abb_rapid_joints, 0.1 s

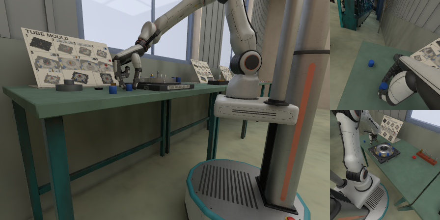R joints -22 15 111 40 38 -65, 545 336 845, -17 17 -97, 71 71 0, 10, tips 22 42 176, 23 84 178, 9 62 98, -14 57 87, -30 56 78. Torso joints 378. Base. Camera 161 920 888, 33 -92 -21, -94 -34 3
MoveAbsJ [-22.2,14.6,110.9,39.6,37.8,-65.1], vmax, fine, tool0;
g_MoveTo 9.7;
Set_thumb [21.5,41.9,176.3];
Set_index [22.6,83.9,177.8];
Set_middle [9.2,62.0,97.7];
Set_ring [-13.8,57.1,87.2];
Set_little [-29.8,56.5,78.4];
Set_torso [377.9];
Set_base [0.0,0.0,0.0];

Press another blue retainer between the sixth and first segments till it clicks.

MoveAbsJ [-21.8,13.1,111.3,38.5,38.8,-64.3], vmax, fine, tool0;
g_MoveTo 0.0;
Set_thumb [23.5,57.6,172.3];
Set_index [24.9,69.3,173.5];
Set_middle [9.2,61.9,93.9];
Set_ring [-13.8,58.1,83.3];
Set_little [-29.8,57.4,75.6];
Set_base [-0.1,0.0,0.0];
